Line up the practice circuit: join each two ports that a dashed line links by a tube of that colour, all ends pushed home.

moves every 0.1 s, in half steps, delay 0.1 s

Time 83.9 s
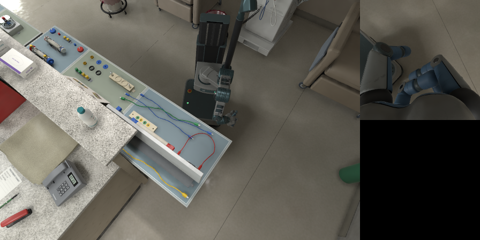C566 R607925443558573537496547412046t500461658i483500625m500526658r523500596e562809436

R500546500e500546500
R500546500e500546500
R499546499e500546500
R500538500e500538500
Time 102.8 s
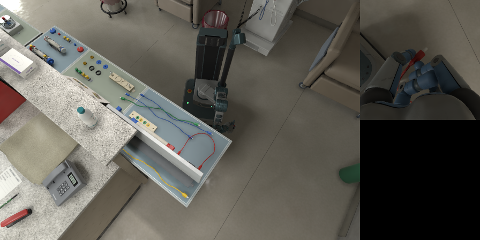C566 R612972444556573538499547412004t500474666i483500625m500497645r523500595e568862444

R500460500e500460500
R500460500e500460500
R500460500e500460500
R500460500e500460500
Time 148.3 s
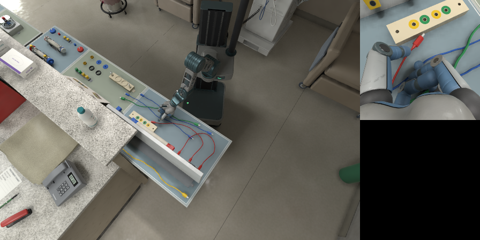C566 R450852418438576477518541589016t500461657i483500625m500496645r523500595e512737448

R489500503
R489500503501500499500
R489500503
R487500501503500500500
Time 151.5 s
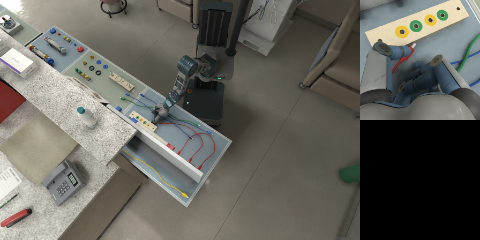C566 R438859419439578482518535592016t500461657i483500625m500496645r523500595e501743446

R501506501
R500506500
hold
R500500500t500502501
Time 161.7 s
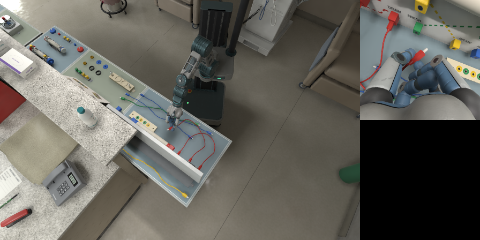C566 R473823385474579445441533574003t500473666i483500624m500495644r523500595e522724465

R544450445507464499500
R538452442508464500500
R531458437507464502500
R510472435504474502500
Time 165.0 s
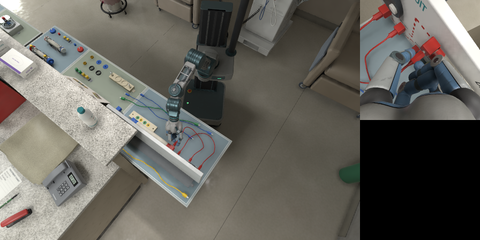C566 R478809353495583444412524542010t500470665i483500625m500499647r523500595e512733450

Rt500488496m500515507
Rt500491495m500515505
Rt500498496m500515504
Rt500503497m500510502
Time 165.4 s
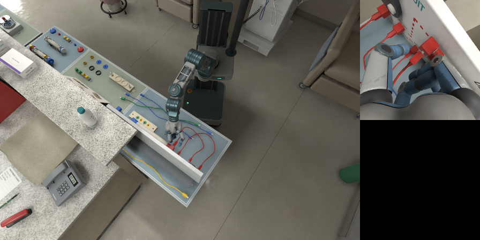C566 R478809353495583444413524542045t500455660i483500625m500519656r523500595e512733450

Rt500505498m500505501
hold
hold
R507500510t500501500
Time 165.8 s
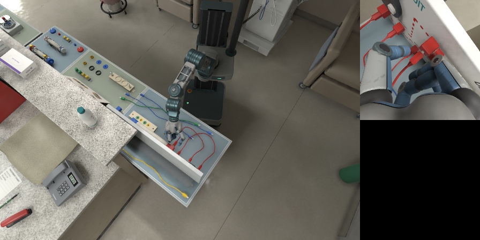C566 R478809353495583444413524542047t500460658i483500625m500526657r523500595e512733450

R515500519500502500500
R522500518500512500500
R525500506501522499500
R526500498503526497500
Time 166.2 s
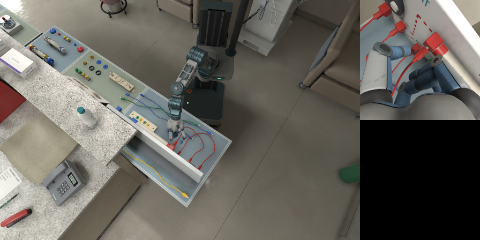C566 R481809356492583444415524547046t500461658i483500625m500526657r523500595e515730452

R518498496503524497500
R509500497501514499500
hold
R500500500
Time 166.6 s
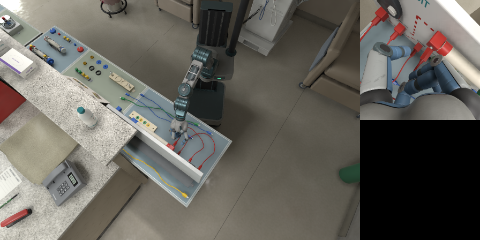C566 R484809356486584447423524558046t500461658i483500625m500526657r523500595e521729452

hold
hold
Rt500515502m500491501
Rt500512504
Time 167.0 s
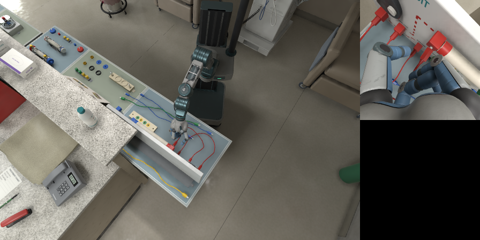C566 R484809356486584447422524558046t500461658i483500625m500526657r523500595e522729452

Rt500514503m500491501
Rt500520497m500490499
Rt500519495m500489498
hold
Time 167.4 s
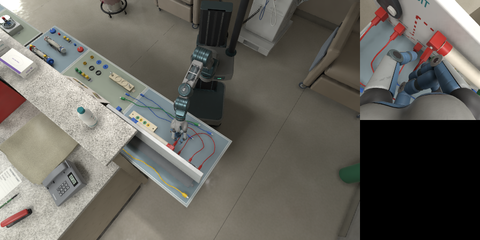C566 R484809356486584447422524558013t500483660i483500625m500515658r523500595e522729452

hold
Rt500505498m500493497
Rt500507498m500490495
Rt500509497m500487493
Rt500510495m500484491
Rt500511494m500482489
Rt500511492m500481489
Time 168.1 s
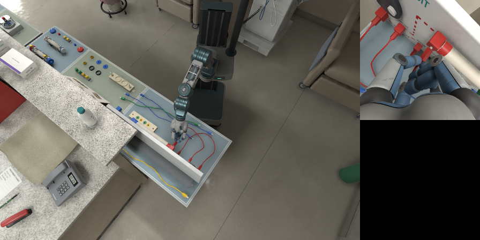C566 R484809356486584447422524558000t500491658i483500625m500511658r523500595e522729452

R497500497
R495498491
R492496486
R489496486500502500500
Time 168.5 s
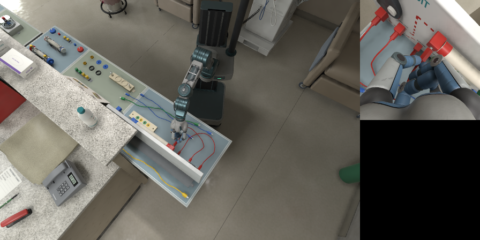C566 R484809355487584447422524558000t500490657i483500625m500510657r523500595e521730451

R485494487t500502500m500497499
R485492487t500504499m500495498
R483494485t500506499m500493497
R486498488t500508497m500491495
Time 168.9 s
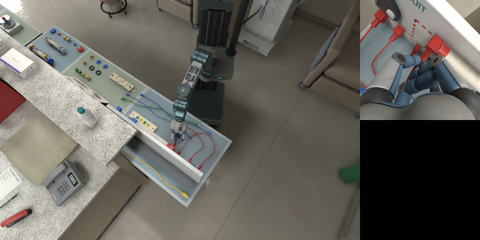C566 R483808354487584448423524559001t500490658i483500625m500510658r523500595e520731450

R486498488t500509496m500488493
R483498485t500510494m500486492
R482498487
hold
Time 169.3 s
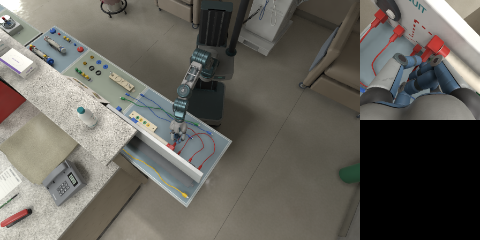C566 R483808354487585448423524559000t500492657i483500625m500511658r523500595e520731449

R486498488
R490500493
R494500497
R499500499
R500500500
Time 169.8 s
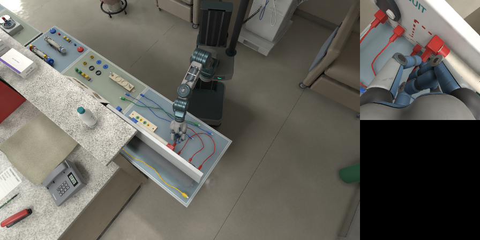C566 R483808354487584448423524559000t500492657i483500625m500511657r523500595e520731450

hold
hold
R497500500t500489500m500509500
Rt500488498
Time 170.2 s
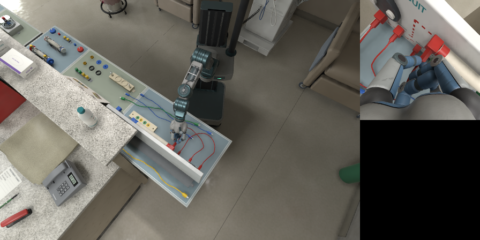C566 R483808354486584447423524559000t500491657i483500625m500511657r523500595e521730450

Rt500488498
Rt500488497m500509500
Rt500480501m500509499
Rm500510500
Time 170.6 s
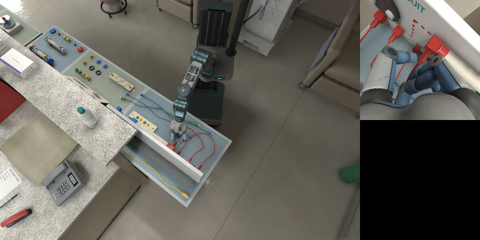C566 R483808354486584447423524559026t500476654i483500625m500521657r523500595e521730450

Rt500488503m500508501
Rm500505501
Rt500499501
hold
hold
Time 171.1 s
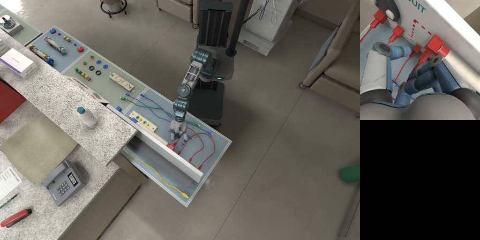C566 R483808354486584447423524559050t500461658i483500625m500530658r523500595e521730450

R504484513
R511468529
R524454546
R532454558500498500500
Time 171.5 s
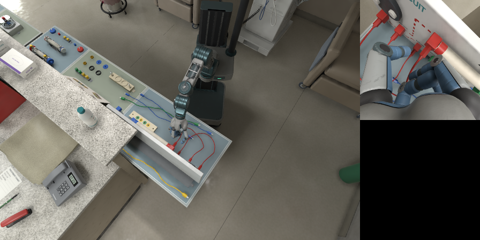C566 R484804358486584447423524559050t500461658i483500625m500530658r523500595e522728453

R536470562500486500500
R532490563500474497500
R523512550499466496500
R513524537499462496500
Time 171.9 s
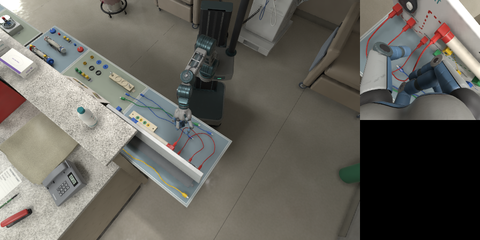C566 R491799370493583445416525549050t500461658i483500625m500530658r523500595e527723466

R508530529500460494500
R505532526500458494500
R505532523499458496500
R505532523499460496500
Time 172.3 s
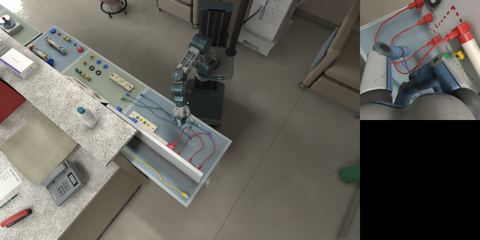C566 R494805376511583445407528523050t500461658i483500625m500530658r523500595e520723468

R505532523499460496500
R505532523499460496500
R505532523499460496500
R508530523499460496500
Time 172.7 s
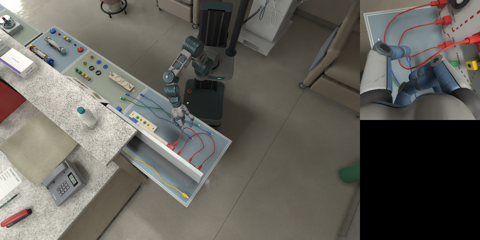C566 R495812381528582450405530495050t500461658i483500625m500530658r523500595e510725466

R506530524499460496500
R505532523499460496500
R506532521499460496500
R506532521499460496500
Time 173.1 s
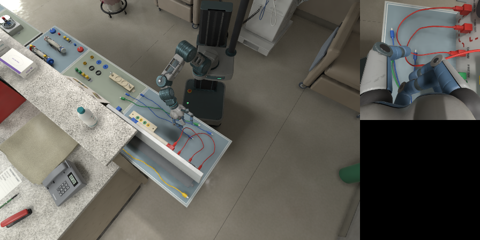C566 R497818386544580459411532468050t500461658i483500625m500530658r523500595e499730462

R506530521499460496500
R506530521499460496500
R506532521499460496500
R509534521499462496500
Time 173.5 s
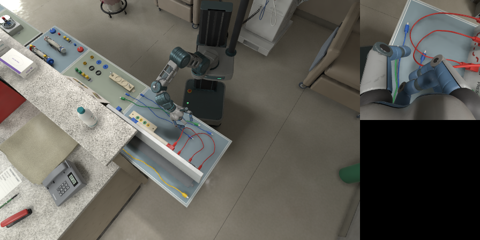C566 R499824391556579473425534444050t500461658i483500625m500530658r523500595e490737457

R508538520499462496500
R508544520499460496500
R506560521499460496500
R508574520499464496500
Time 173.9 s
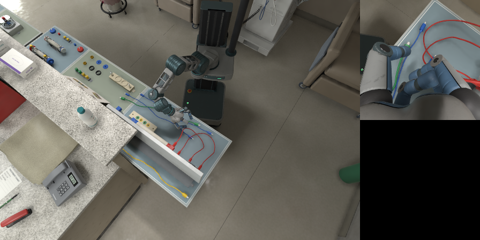C566 R500833396563577490445535424050t500461658i483500625m500530658r523500595e484747452

R507578516499474499500
R504574507500484500500
R501558504
R500540500
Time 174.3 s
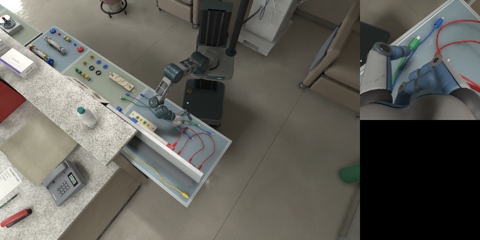C566 R502848399566575500459536416050t500461658i483500625m500530658r523500595e480758446

R500520500499500501500
hold
hold
hold
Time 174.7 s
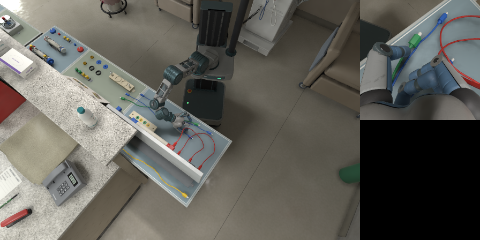C566 R502852399566576500459535416050t500461658i483500625m500530658r523500595e479761445

hold
Rt500494500m500491501
Rm500482494
Rm500482493
Rm500481491
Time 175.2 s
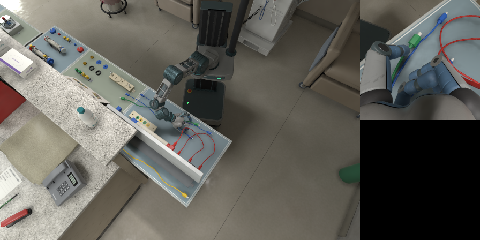C566 R502852399565576500459535416047t500457658i483500625m500523658r523500595e479761445

Rm500484492
Rm500486493
Rm500486493
Rm500489494
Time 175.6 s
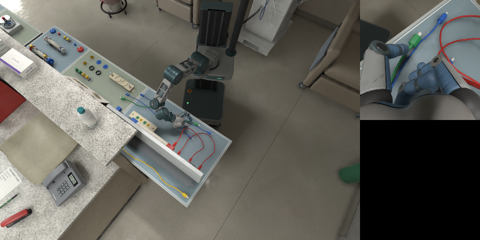C566 R502852399565576500459535416028t500455658i483500625m500503648r523500595e479761445

hold
hold
R516506499500498500500
R534512498
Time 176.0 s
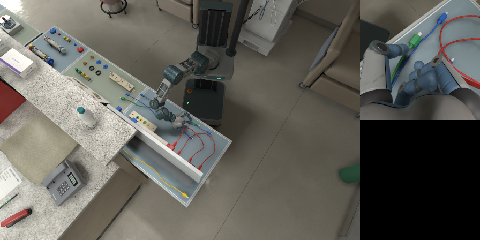C566 R502852399565576500459535416022t500455658i483500625m500496645r523500595e479761445

R548518499500496500500
R547520500501496501500
R537526501501496501500
R527530499
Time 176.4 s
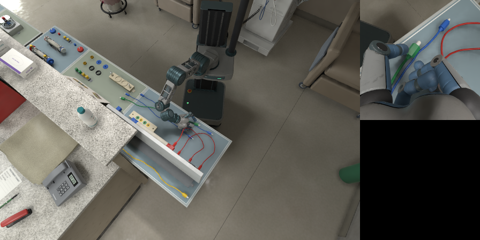C566 R511856399565576502462536415022t500455658i483500625m500496645r523500595e484759442

R513528499
R504520499
R500512500500500500500
hold
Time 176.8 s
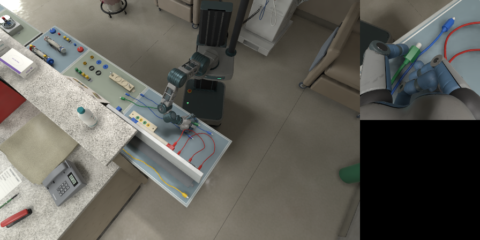C566 R513861399565576503462536415022t500455658i483500625m500496645r523500595e485762439

hold
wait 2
Rt500518502
Rt500511505
Rt500512505
